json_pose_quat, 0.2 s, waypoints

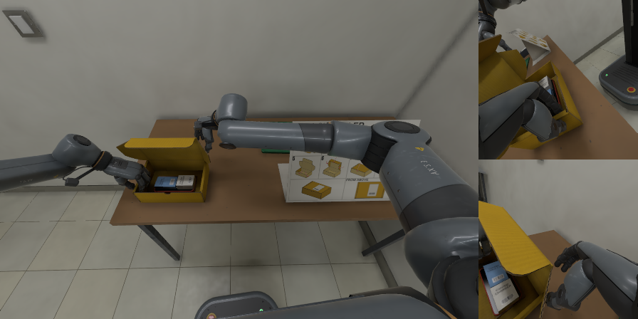R 613 60 929, -6 26 -96, 94 35 4, 52, tips 16 12 123, 27 81 125, 6 81 124, -16 81 121. L 531 309 810, -1 0 -100, 0 100 0, 4, tips 16 -34 123, 24 -53 124, 6 -56 124, -14 -58 120. Base. Head -7 49. Camera 128 -10 1378, 66 -8 -75, -12 -99 0
{"right": {"position": [0.613, 0.060, 0.929], "rotation": [0.099, -0.564, -0.815, -0.093], "gripper": 0.052, "thumb": [0.016, 0.012, 0.123], "index": [0.027, 0.081, 0.125], "middle": [0.006, 0.081, 0.124], "ring": [-0.016, 0.081, 0.121]}, "left": {"position": [0.531, 0.309, 0.810], "rotation": [0.004, -0.001, -1.000, -0.002], "gripper": 0.004, "thumb": [0.016, -0.034, 0.123], "index": [0.024, -0.053, 0.124], "middle": [0.006, -0.056, 0.124], "ring": [-0.014, -0.058, 0.120]}, "base": [0.000, 0.000, 0.000], "head": [-0.120, 0.849]}

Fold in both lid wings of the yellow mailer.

{"right": {"position": [0.616, 0.083, 0.931], "rotation": [0.130, -0.601, -0.762, -0.202], "thumb": [0.021, 0.012, 0.123], "index": [0.027, 0.081, 0.124]}, "left": {"rotation": [0.004, 0.002, -1.000, -0.001], "gripper": 0.000, "thumb": [0.023, -0.067, 0.107], "index": [0.023, -0.037, 0.116], "middle": [0.006, -0.044, 0.118], "ring": [-0.014, -0.053, 0.119]}}
